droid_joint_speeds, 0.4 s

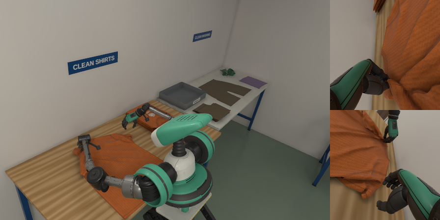R joints 78 45 -53 75 84 -66 -46, 672 -236 892, 23 -10 -97, 47 88 2, 47, tips 15 16 125, 21 78 126, 3 78 125, -13 78 122, -27 80 109. L joints 82 21 -62 54 65 -51 -41, 755 122 836, 37 22 -90, -51 86 0, 0, tips 15 -39 125, 22 -51 126, 4 -50 127, -12 -47 122, -27 -49 110. Torso joints 180. Base. Camera -381 822 1964, 49 -70 -51, -77 -63 11

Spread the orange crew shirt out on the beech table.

[-0.11, 0.01, 0.04, -0.05, 0.11, 0.05, -0.19, 0.51, 0.000, 0.000, 0.000, 0.000, 0.000, 0.000, 0.000, 0.000, 0.000, 0.000, 0.000, 0.000, 0.000, 0.000, 0.000, 0.00, 0.00, 0.00, 0.00, 0.00, 0.00, 0.00, 1.00, 0.000, 0.000, 0.000, 0.000, 0.000, 0.000, 0.000, 0.000, 0.000, 0.000, 0.000, 0.000, 0.000, 0.000, 0.000, 0.000, 0.000, 0.000, 0.000]
